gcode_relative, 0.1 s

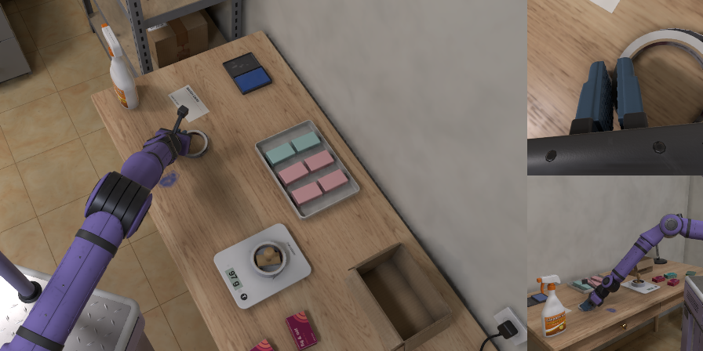R 236 821 24, -2 73 -69, 100 3 -1, 9. Camera 651 -5 1415, -9 48 -87, 96 27 5

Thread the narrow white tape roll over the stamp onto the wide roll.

G91 G1 X0.1 Y0.2 Z9.3 A-0.1 B0.1 C0.0 S0.0
